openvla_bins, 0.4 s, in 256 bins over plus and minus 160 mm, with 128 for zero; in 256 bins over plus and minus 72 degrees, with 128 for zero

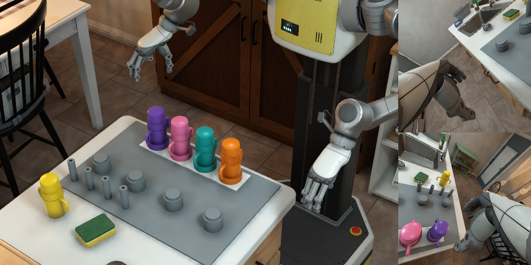R -137 -177 1981, 4 78 62, -95 23 -23, 85, tips 10 1 134, 25 102 136, 7 102 136, -11 43 71. L 314 162 1745, 3 77 63, 63 -50 59, 84, tips 10 -1 134, 25 -101 135, 7 -101 135, -11 -101 132. Base. Camera 1366, -3 -78 -63

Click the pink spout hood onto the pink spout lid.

124 125 130 128 128 128 208 128 128 128 128 128 128 128 128 128 128 128 128 128 129 128 128 128 128 206 128 128 128 128 128 128 128 128 128 128 128 128 128 128 128
